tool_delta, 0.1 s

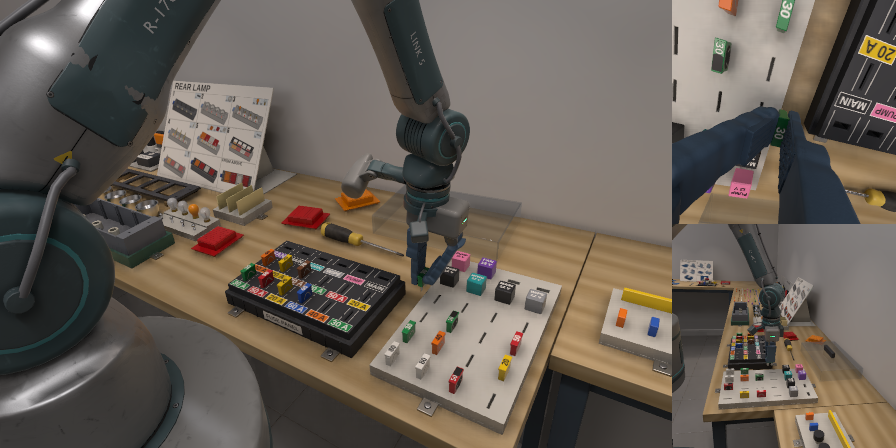R 99 458 616, -6 100 4, -82 -7 57, 7. Base. Camera 504, -5 49 87, 100 9 0

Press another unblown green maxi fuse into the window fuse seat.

R519549493500500500493 B500500500
